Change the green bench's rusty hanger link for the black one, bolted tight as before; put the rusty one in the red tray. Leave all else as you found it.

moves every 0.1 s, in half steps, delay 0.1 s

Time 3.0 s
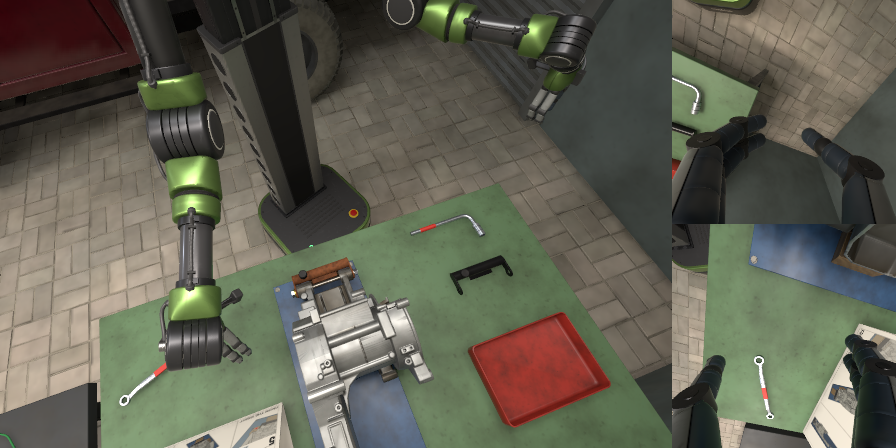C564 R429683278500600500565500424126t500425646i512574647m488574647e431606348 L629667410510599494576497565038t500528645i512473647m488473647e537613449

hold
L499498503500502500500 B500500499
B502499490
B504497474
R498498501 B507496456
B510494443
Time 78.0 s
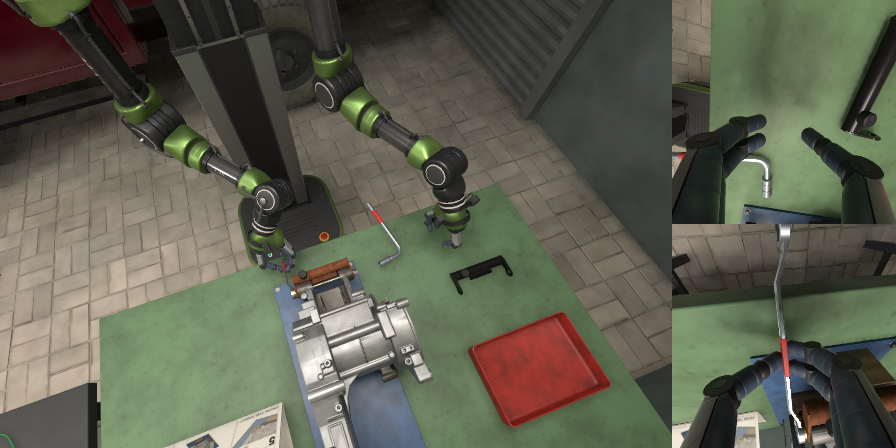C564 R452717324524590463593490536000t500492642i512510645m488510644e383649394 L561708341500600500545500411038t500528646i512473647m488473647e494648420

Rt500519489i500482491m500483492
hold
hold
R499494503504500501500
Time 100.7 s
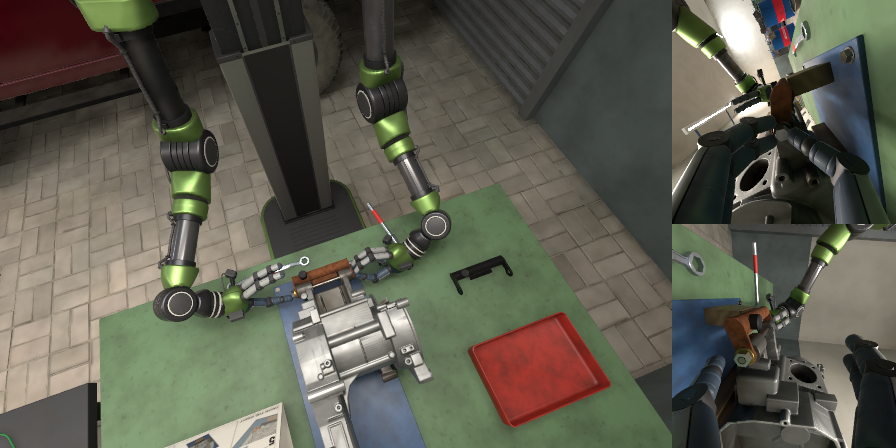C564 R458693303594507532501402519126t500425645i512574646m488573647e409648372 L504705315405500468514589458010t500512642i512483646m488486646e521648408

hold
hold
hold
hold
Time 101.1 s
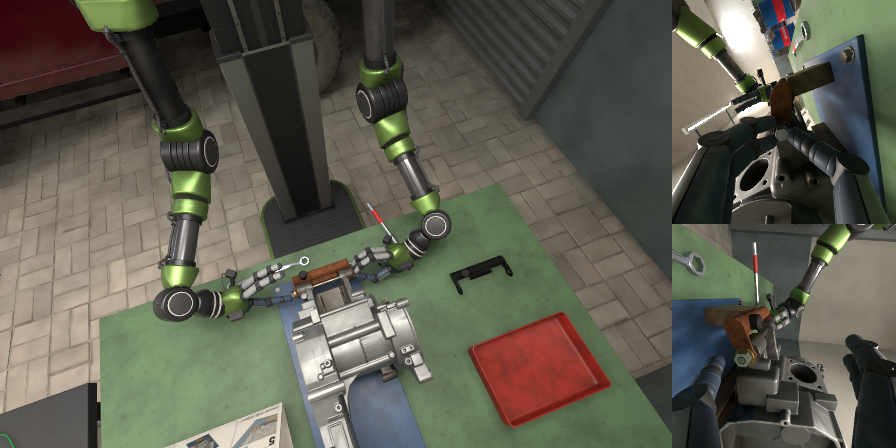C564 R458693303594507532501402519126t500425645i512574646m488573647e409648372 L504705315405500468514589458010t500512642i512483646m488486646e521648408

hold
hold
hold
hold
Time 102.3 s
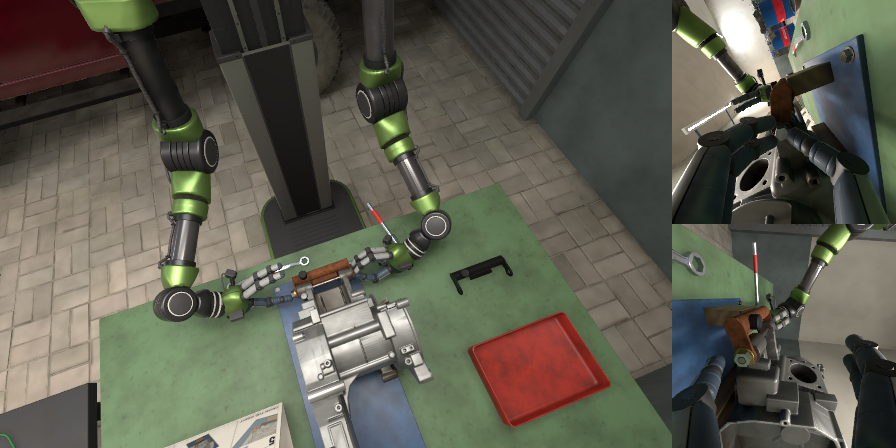C564 R458693303594507532501402519126t500425645i512574646m488573647e409648372 L504705315405500468514589458010t500512642i512483646m488486645e521648408

hold
hold
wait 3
R503496503
R508492506
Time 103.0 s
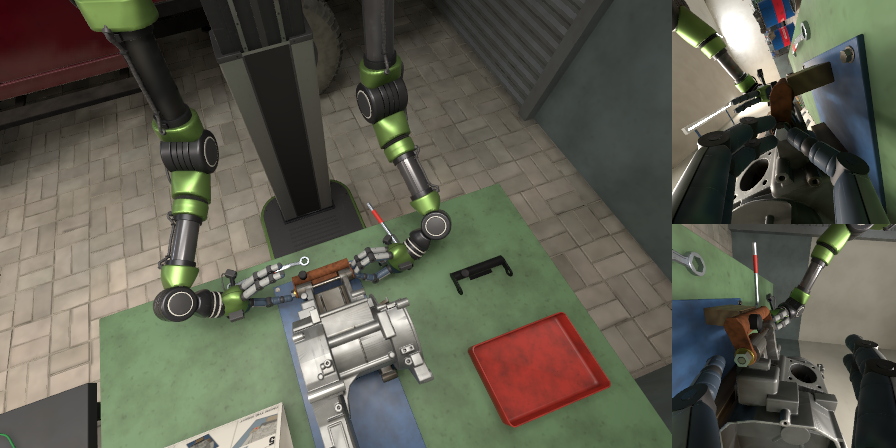C564 R458693303594507532501402519126t500425645i512574646m488573647e409648372 L504705315405500468514589458010t500512642i512483646m488486645e521648408

R513490507
R513488509
R511488507
R508488504
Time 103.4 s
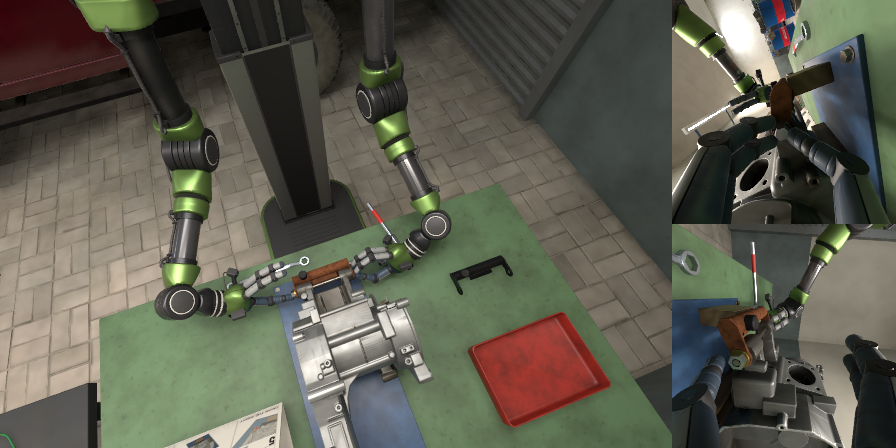C564 R459691304594507532501402519126t500425645i512574646m488573647e409648373 L504705315405500468514589458010t500512642i512483646m488486645e521648408

R506486498
R506486492499500498500
R505484488
R505484488t500504502
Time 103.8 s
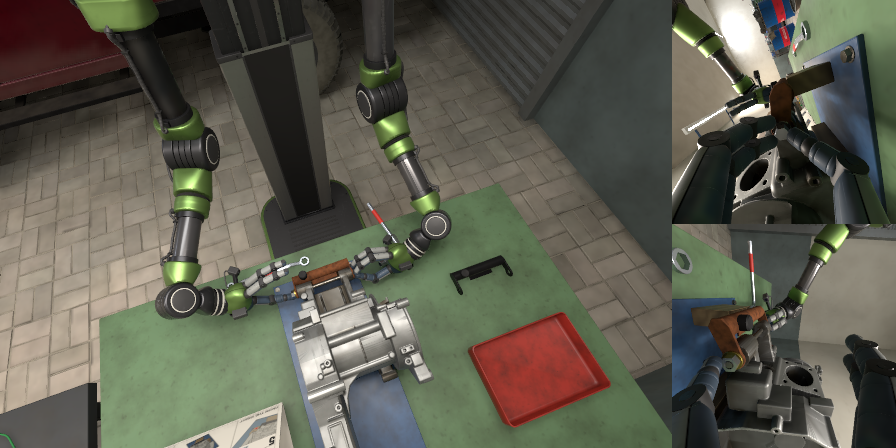C564 R461690304594508532502402519126t500422644i512574646m488573647e409648374 L504705315405500468514589458010t500512642i512483646m488486645e521648409

R503482491t500506503
R503482495t500507503
R500480500t500508504
R500480506t500509504
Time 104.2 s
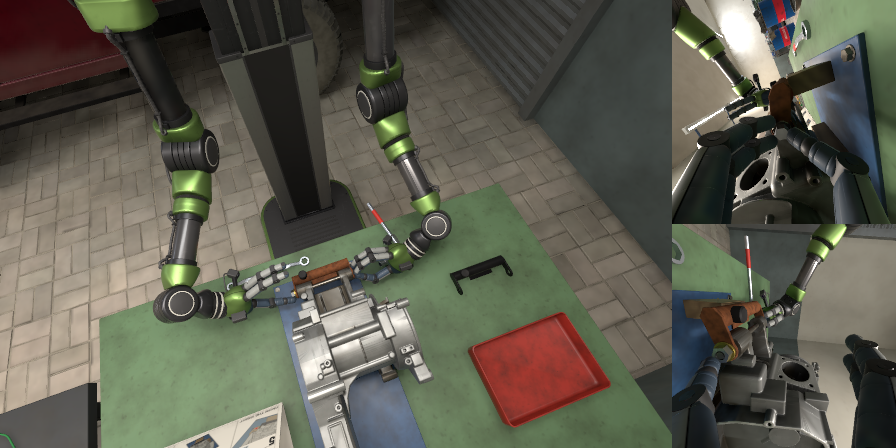C564 R461687302595507532501402519126t500420643i512574646m488573647e409648372 L504705315405500468514589458010t500511642i512482646m488486645e521648408

R497480511t500510504
R497484518t500510504
R496488522t500510504
R494494523
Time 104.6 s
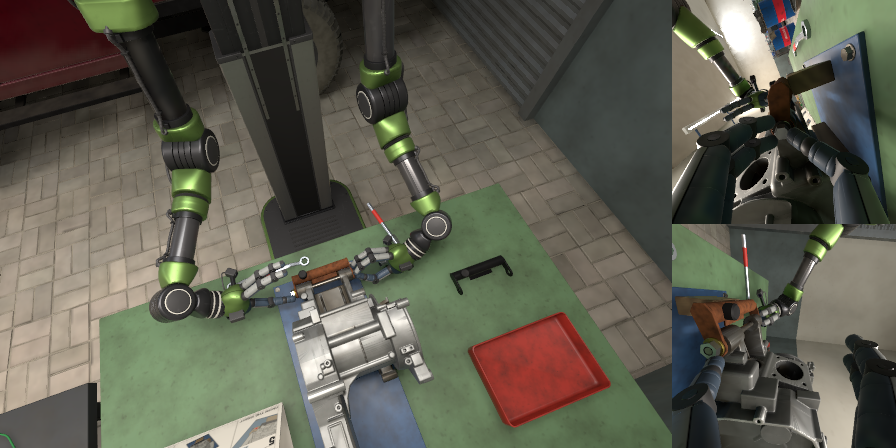C564 R461684302595507532501402520126t500426646i512574646m488573647e409648373 L504705315405500468514589458010t500511642i512482646m488487645e521648408

R494498523t500502501
R494502523t500500501
R496508522t500498500
R498512520t500498499
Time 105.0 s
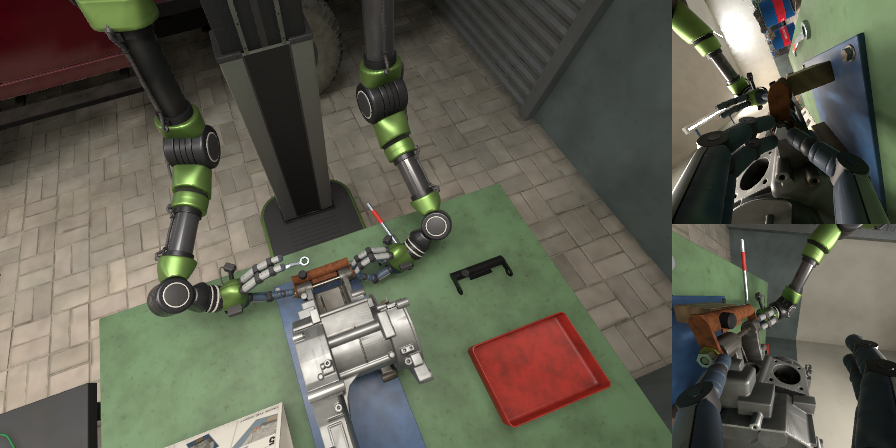C564 R460683305595507531501402520126t500430648i512574646m488573647e409648376 L504705315405500468514589458010t500511642i512482646m488487645e521648408

R498516515t500496498
R500520513t500494497
R502520508t500492496
R503522503t500490496 Lt500491496i500515495m500509496
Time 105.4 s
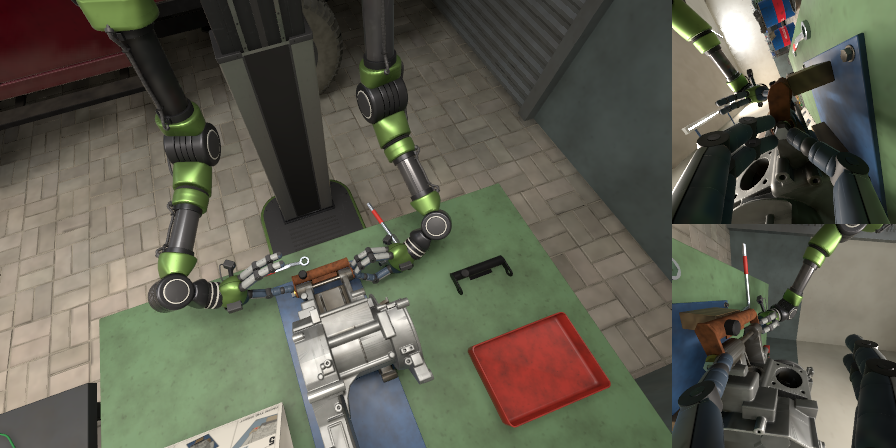C564 R459685307595507531501402520124t500433649i512574646m488573647e409649378 L504705315405500468514589457010t500511642i512482646m488487645e521648408

R506522498t500487495
R508520491t500484494
R508512485t500487494
R508508479t500490495
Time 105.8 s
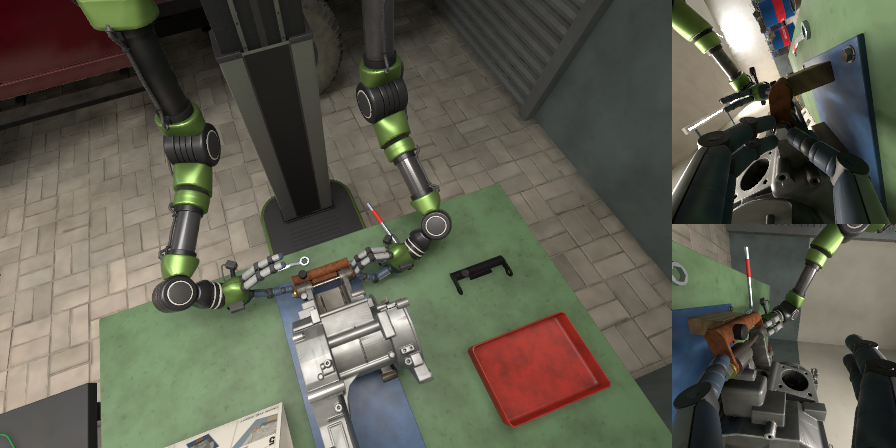C564 R459688307594507532501402518126t500427646i512574646m488573647e409648377 L504705315405500468514589457009t500511642i512482646m488487645e521648408

R507502481
R505498484t500501500 L497502505
R505492488t500504502
R503488491500500500500t500506503
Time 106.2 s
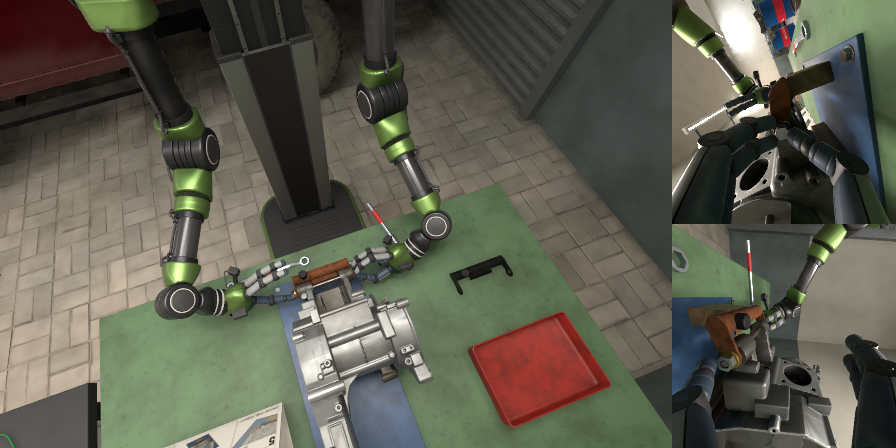C564 R461689304595507532501402518126t500418642i512574646m488573647e409648373 L504705315405500468514589458009t500511642i512483646m488487645e521648408

R502486493t500507504
R503482495t500508504
R502480499t500509504
R499480504t500510505
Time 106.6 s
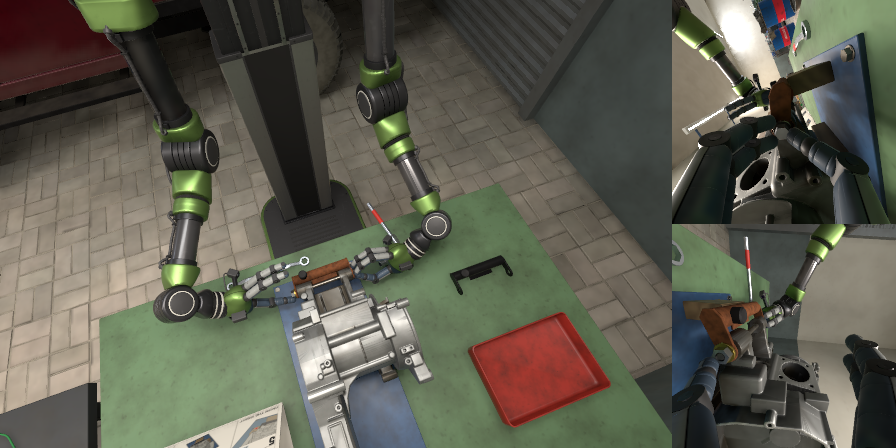C564 R461687302595507532501402518126t500419643i512574646m488573647e409648372 L504705315405500468514589457009t500511642i512483647m488487645e521648408

R497480511t500511505
R496484516t500511505 Lm500509497
R496488522t500510504 Lt500491496
R495492525
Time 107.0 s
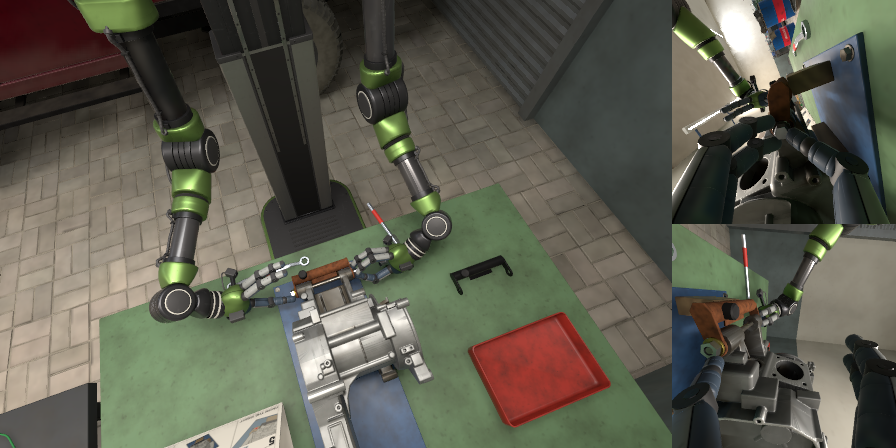C564 R461684301595507531501402520126t500425646i512574646m488573647e409648373 L504705315405500468514589458007t500511642i512482647m488492643e521648408

R494498529 Lt500491496i500516494m500505498
R494504529
R495508525
R497512518t500499499
